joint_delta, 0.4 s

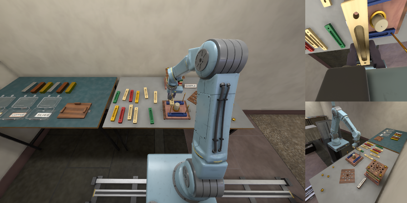R joints 0 29 9 108 -15 49 -3, 540 61 178, 3 4 -100, 0 -100 -4, 27. Torso joints 507. Base. Camera 18 185 712, 66 0 -75, 0 -100 0

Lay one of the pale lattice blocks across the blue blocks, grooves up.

R498514498509506472510490 B500500500
